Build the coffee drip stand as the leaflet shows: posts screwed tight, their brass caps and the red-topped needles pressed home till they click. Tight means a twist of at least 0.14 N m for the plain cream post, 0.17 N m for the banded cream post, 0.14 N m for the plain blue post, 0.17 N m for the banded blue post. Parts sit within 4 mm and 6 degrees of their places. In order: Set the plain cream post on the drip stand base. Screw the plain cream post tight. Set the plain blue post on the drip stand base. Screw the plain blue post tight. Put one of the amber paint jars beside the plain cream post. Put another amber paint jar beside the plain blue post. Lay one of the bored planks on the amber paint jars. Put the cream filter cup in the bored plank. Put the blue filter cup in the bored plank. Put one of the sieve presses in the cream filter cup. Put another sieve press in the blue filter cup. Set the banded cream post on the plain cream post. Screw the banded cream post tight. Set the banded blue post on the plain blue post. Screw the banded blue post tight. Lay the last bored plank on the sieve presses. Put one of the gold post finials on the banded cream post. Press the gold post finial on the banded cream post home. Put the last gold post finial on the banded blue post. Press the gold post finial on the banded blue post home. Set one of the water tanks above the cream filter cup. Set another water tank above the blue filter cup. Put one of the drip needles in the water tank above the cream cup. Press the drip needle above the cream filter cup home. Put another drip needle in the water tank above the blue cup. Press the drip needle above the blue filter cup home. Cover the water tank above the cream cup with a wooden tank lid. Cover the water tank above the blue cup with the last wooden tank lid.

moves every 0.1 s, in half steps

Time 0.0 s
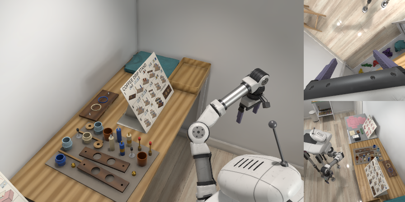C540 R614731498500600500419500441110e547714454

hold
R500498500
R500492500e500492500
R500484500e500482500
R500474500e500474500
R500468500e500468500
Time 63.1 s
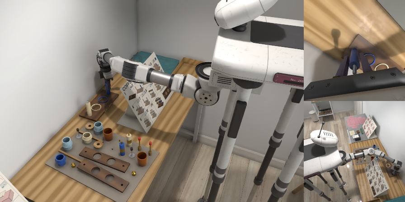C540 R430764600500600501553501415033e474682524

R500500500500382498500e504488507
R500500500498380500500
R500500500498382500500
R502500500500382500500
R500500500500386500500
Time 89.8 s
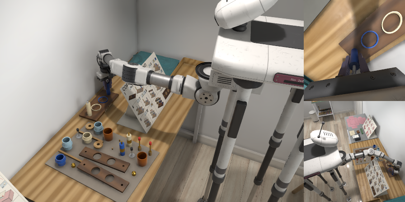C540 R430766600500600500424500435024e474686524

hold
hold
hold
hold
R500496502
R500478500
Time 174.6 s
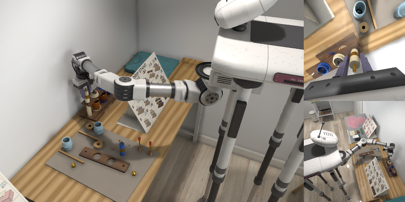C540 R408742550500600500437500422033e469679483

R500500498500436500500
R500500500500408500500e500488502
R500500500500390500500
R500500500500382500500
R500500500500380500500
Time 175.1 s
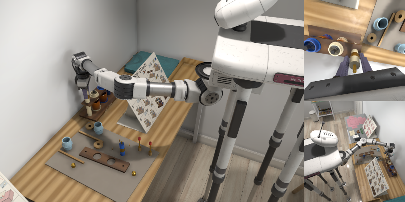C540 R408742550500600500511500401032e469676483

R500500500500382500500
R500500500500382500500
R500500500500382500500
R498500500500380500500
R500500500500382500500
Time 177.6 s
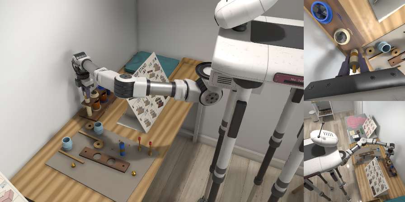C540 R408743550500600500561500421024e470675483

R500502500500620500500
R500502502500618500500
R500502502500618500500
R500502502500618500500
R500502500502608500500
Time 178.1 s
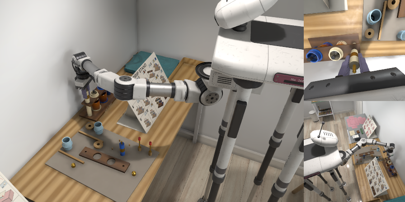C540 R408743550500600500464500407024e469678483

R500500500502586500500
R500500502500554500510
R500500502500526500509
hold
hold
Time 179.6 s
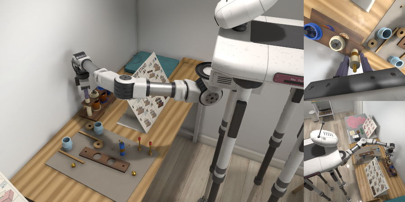C540 R408742550500600500531500405033e469677483

R500502500500382500500
R500500500500382500500
R500500498500380500500
R500500500500380500500
R500500500500382500500
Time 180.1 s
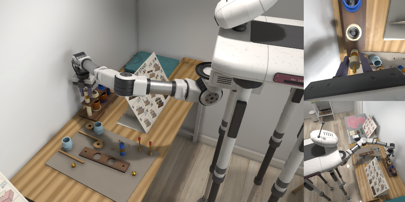C540 R408743550500600500599500489033e470674484

R500500500500382500500
R500500500500394500500
R502500500500416500500
R500500500500446500500
R500500500500474500500
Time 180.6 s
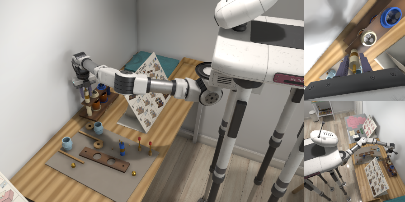C540 R408743550500600500582500557033e470672484

hold
hold
R500500502500502500467
hold
hold
hold
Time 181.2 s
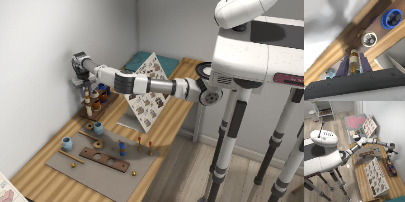C540 R408743550500600500581500558033e470672485

hold
hold
R500500500500504500500
R500500500500522500500
R500502500500548500500
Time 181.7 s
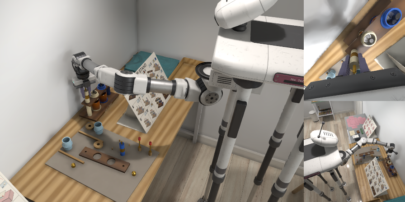C540 R408743550500600500583500556024e470672485

R500502500500578500500
R500502500502602500500
R500502500502616500500
R500502500500618500500
R500502500500618500500
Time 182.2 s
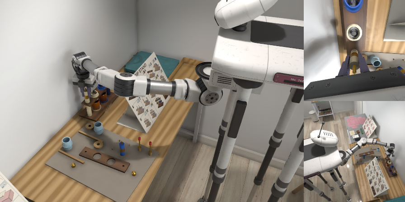C540 R408743550500600500596500471024e470674484

R500502500502618500500
R500502500502620500500
R498502500502620500500
R498502500502618500500
R498502500502618500500
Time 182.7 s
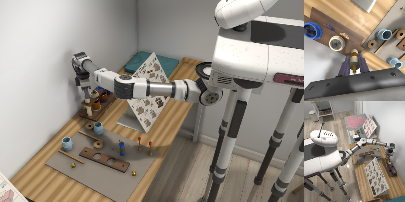C540 R409743550500600500524500403024e469677483

R498502500502618500500
R498502500502616500500
R499500502502596500500
R499500502500570500510
R499500502500538500509
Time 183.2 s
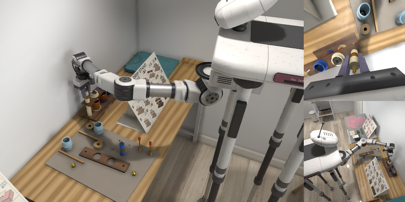C540 R408743550500600500441500419024e469679483

R499500502502516500500
hold
R500500500500496500500
R500500500500476500500
R500500500500452500500
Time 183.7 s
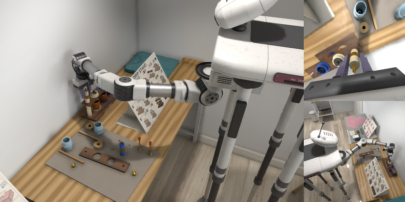C540 R408743550500600500440500420033e469679483

R500500500500420500500
R500500500500396500500
R500500500500384500500
R500498500500382500500e501482504
R500498500500382498500
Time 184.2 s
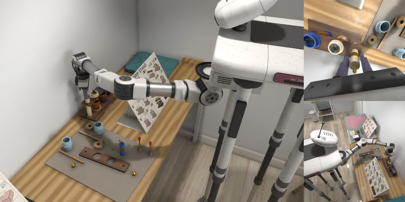C540 R408743550499600500521501402033e469677483

R500500500500382498500
R500502500500382500500
R500500500500382500500
R500498500500382500500
R500500500500380500500
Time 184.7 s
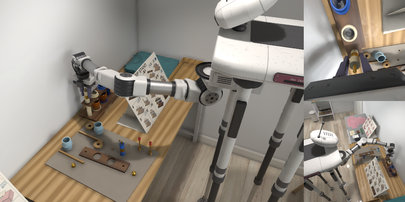C540 R408743550500600501591500458033e470674484

R500500500500380500500
R500500500500386500500
R500500500500406500500
R500500500500430500467
R500500500500460500500
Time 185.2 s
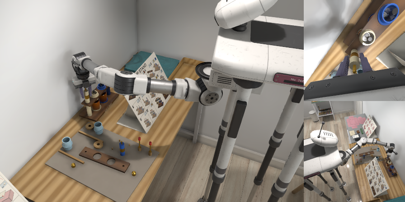C540 R408743550500600500585500553033e470672484

hold
hold
hold
hold
R500500500500504500500
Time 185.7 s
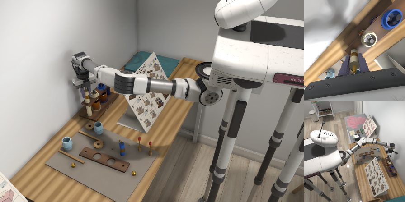C540 R408743550500600500581500558023e470672484

R500502500500522500500
R500502500500548500500
R500502500500580500500
R500502500500604500500
R500502500500616500500
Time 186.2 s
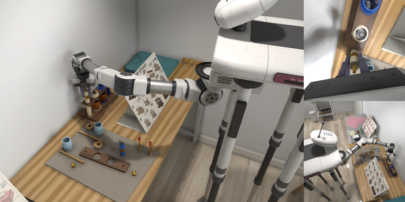C540 R408743550500600500600500501023e470673484

R500502500500618500500
R500502500500618500500
R500502500500618500500
R500502500500618500500
R498502500502618500500
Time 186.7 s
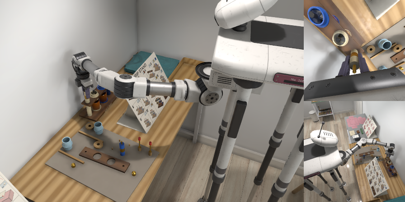C540 R408743550500600500561500421023e469676483

R498502500502620500500
R498502500500620500500
R498502500502618500500
R498502500502614500500
R499502502502596500500
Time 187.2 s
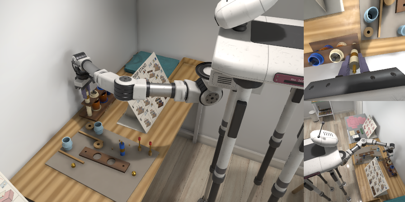C540 R408743550500600500456500410023e469678483

R499500502502572500500
R499500502502540500500
hold
hold
hold
R499500502502498500510
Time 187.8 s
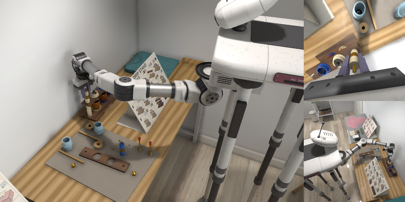C540 R408743550500600500435500424023e469679483

R499500502502498500509
hold
R500500502500500500500
R502500500500488500500
R500500500500466500500
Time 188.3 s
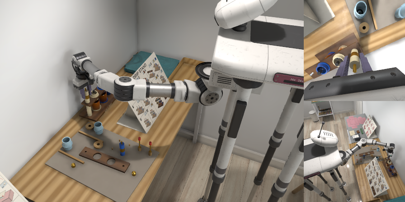C540 R408743550500600500440500420032e469679483

R500500500500436500500
R500500500500406500500
R500500500500388500500
R500500500500382500500
R500500500500382500500
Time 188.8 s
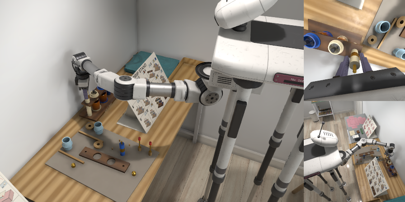C540 R408743550500600500521500402032e469678483

R500500500500382500500e501484504
R500500500500382500500
R500498500500382500500
R500500500500382500500
R500500500500380500500
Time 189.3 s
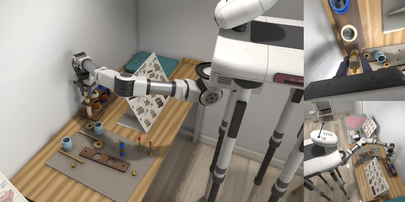C540 R408743550499600500595501468032e470674484

R500500500500380500500
R500500500500382500500
R500500500500394500500
R500500500500416500500
R500500500500446500467
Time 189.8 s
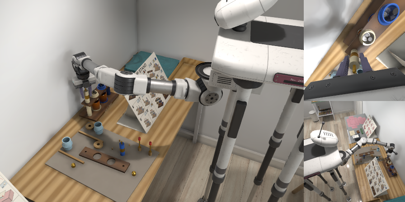C540 R408743550500600500585500553032e470672484

R500500500502474500500
hold
R500500500500500500500
hold
hold
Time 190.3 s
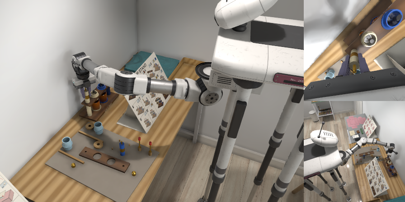C540 R408743550500600500581500558024e470672484

R500500500500514500500
R500502500500534500500
R500502500500564500500
R500502500500592500500
R500502500500612500500
